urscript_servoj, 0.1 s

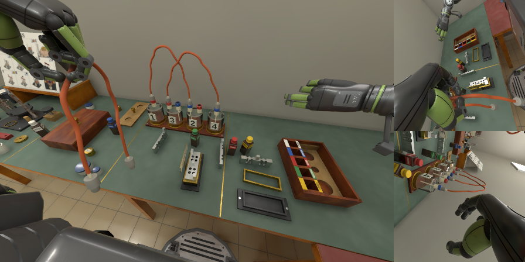R joints 110 74 -97 110 126 -33 -101, 528 -222 286, 88 19 -43, -20 98 2, 53, tips 15 13 125, 24 81 125, 6 81 125, -10 40 66, -21 39 60. L joints 117 68 -51 108 136 -105 -1, 259 257 414, 1 0 -100, -38 93 0, 0, tips 18 -34 107, 19 -52 109, 7 -45 63, -10 -43 56, -22 -41 51. Torso joints 318. Base. Head 13 45. Camera 100 18 509, 69 15 -71, 22 -98 0
servoj([1.9184, 1.2901, -1.6874, 1.9268, 2.2049, -0.5725, -1.7665]) # right
rq_move(114) # right
set_thumb([0.015, 0.013, 0.125]) # right
set_index([0.024, 0.081, 0.125]) # right
set_middle([0.006, 0.081, 0.125]) # right
set_ring([-0.010, 0.040, 0.066]) # right
set_little([-0.021, 0.039, 0.060]) # right
servoj([2.0454, 1.1876, -0.8952, 1.8788, 2.3676, -1.8380, -0.0166]) # left
rq_move(255) # left
set_thumb([0.018, -0.034, 0.107]) # left
set_index([0.019, -0.052, 0.109]) # left
set_middle([0.007, -0.045, 0.063]) # left
set_ring([-0.010, -0.043, 0.056]) # left
set_little([-0.022, -0.041, 0.051]) # left
set_torso([0.318])
set_base([0.000, 0.000, 0.0000])
set_head([0.2188, 0.7851])

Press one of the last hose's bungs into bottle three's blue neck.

rq_move(112) # right
set_thumb([0.015, 0.012, 0.125]) # right
set_middle([0.007, 0.081, 0.125]) # right
set_ring([-0.010, 0.041, 0.066]) # right
set_little([-0.021, 0.039, 0.059]) # right
set_thumb([0.018, -0.039, 0.103]) # left
set_index([0.020, -0.044, 0.104]) # left
set_little([-0.021, -0.041, 0.051]) # left
set_base([0.000, 0.000, 0.0001])
set_head([0.2161, 0.7854])
